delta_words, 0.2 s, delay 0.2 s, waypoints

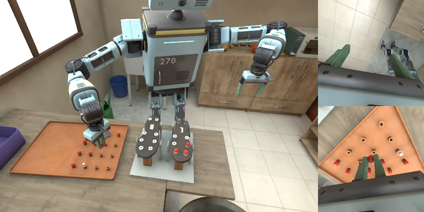R -268 664 541, -2 100 1, -49 0 -87, 16. L 489 519 779, 0 100 1, -100 0 0, 100. Base. Camera 768, 1 62 78, 100 -1 0

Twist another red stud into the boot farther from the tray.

R right 59 up 62 near 4 ccw 14 close 16 L near 1 tipaway 0 B500500500
